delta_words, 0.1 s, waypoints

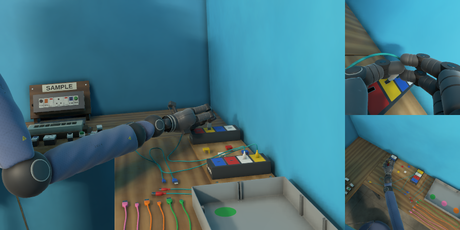R 109 439 1690, 76 9 64, 56 -60 -57, 0, tips 0 -8 159, 15 5 161, -15 5 160. Base. Camera 537, -2 24 97, 100 6 0

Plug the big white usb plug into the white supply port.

R left 1 away 1 tipaway 0 open 1t500505496i500496497m500497498 B500500500
